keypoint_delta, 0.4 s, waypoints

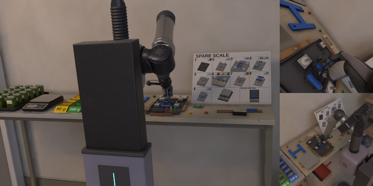R 110 512 1754, 0 100 0, 31 0 95, 10, tips 12 28 104, 19 49 105, 5 51 105, -8 36 46. Base. Camera 550, -2 25 97, 100 8 0

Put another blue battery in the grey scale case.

R502506500501500510498500491t501511497i499494498m500496498r500500500 B500500500
